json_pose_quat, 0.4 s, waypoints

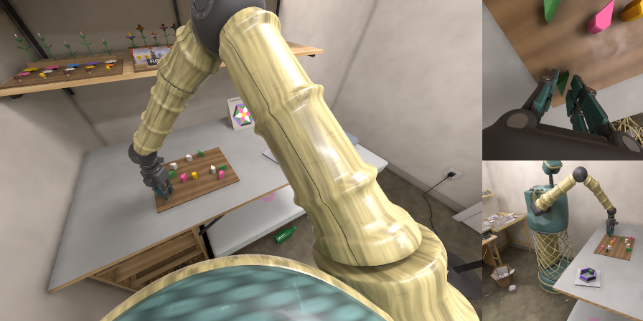R 604 244 56, 1 0 -100, -43 -90 -1, 25. Base. Head -10 44. Camera 131 -15 653, 71 -13 -70, -18 -98 0
{"arm": {"position": [0.604, 0.244, 0.056], "rotation": [0.003, -0.975, 0.222, -0.003], "gripper": 0.025}, "base": [0.000, 0.000, 0.000], "head": [-0.180, 0.771]}

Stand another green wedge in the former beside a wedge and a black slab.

{"arm": {"position": [0.604, 0.244, 0.055], "gripper": 0.009}}
